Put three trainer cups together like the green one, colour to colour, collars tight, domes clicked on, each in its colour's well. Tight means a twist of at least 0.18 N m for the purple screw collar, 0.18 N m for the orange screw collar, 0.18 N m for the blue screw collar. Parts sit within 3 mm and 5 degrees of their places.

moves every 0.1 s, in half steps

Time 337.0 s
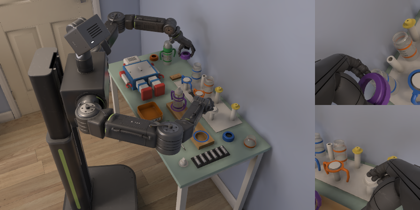C542 R551749529469580552587501549081t513493604i518586605m503586606r489586602l477585587e507700430 L539736621501600501400501500054t513496605i520430605m505430605r492465548l482466544e441690632

R471532568539474522500 L470458363497524501500t500487500r500499499l500499499
R462532564536474523500 L470460363499524502500
R457534560535474525500 L470462363500524500500
R455536560535476525500 L471464362500526500500
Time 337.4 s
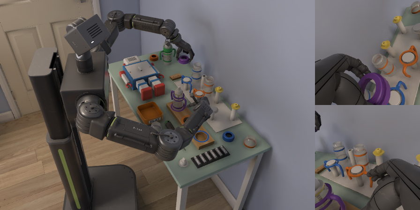C542 R545754541451563560578501562081t513493604i518586605m503586606r489586602l477585587e506718438 L534729600500600501401500513054t512496605i520430605m505430605r492465547l482465543e442688632

R460538553533476526500 L469470361497526501500e536474486
R468542543527478524500 L470478359499524502500e543470483
R476536529521484519500 L470494363499524502500e549472479
L470516368499524502500
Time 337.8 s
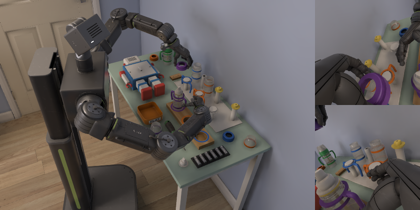C542 R539760548436545562570501572081t513493604i518586605m503586606r489586602l477585587e502732449 L530725578500600501404500526054t512496605i520430605m505430605r492465547l482465543e448684630

R491508505507496505500 L474544386497522501500
L480572410497522501500
L486592438498518499500
L490600466498514499500
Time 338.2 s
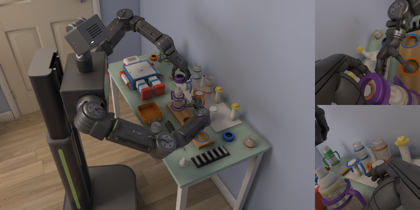C542 R538761549434542562568500573081t513493604i518586605m503586606r489586602l477585587e502733451 L527735562500600500407500538054t512496605i520430605m505430605r492465547l482465543e455685627

L493582484
L494550493
L495522496500502500500
L497506497
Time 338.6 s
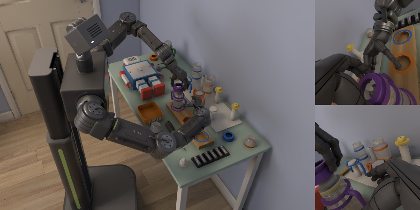C542 R538762549434542562568500573081t513493604i518586605m503586606r489586602l477585587e502733451 L526746560500600500409500541054t512496605i520430605m505430605r492465547l482465543e457689627

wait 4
L498498499
hold
hold
R485508511 L501510498t502480498i499510499m500509498e505496498
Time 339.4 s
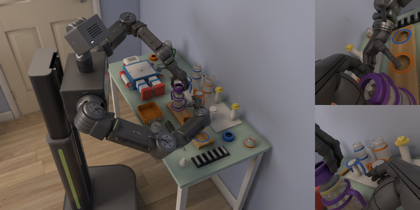C542 R538762549434542562569500573081t513493604i518586605m503586606r489586602l477585587e502733451 L526746560500600500409500541054t512496605i520430605m505430605r492465547l482465543e457689627

R471516525 L501520498t502472496i498514498m500513497
R457526539 L501528498t502471496r500499500
R448530544t500503500i500499500m500498500r500498500l500498501 L500532500t502471496i498515498m500514497
R451528543t500505500i500497500m500496500r500496500l500496502 L498528499
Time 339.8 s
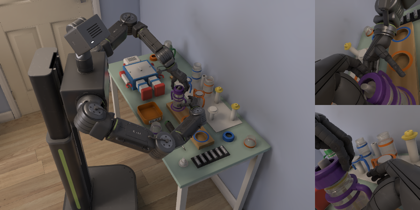C542 R533765555434542562568500573079t513494605i518585605m503586606r489585602l477585587e500736453 L527750560500600500409500541052t513495605i520430605m505430605r492464547l482465543e458690626

R457524537t500505500i500497500 L499522497l500499500
R468516526t500504500i500496500m500496500r500496500 L499514497
R479510515t500505500i500496500m500496500r500496500l500498501 L499512497500494500500
Rt500505500i500496500m500496500r500496500l500498501 L498510499502456501500
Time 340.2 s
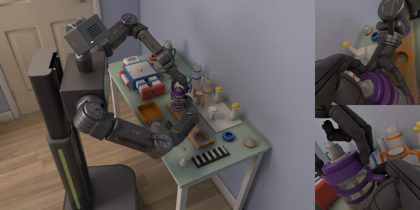C542 R527769560434542562568500573068t513500605i518580606m503580606r489580602l477581589e499738455 L527752560500600500409500541052t513496605i519430605m505431605r492464547l481465543e458691626

Rt500505500i500496500m500496500r500496500l500497501 L497510501502412501500
Rt500505500i500496500m500495500r500496500l500496502 L498508499500378500500e565504461
Rt500504500i500496500m500495500r500496500 L501502498499362497500e591470433
Rt500504500i500496500m500495500r500496500l500493501 L500502496501356498500e607416403
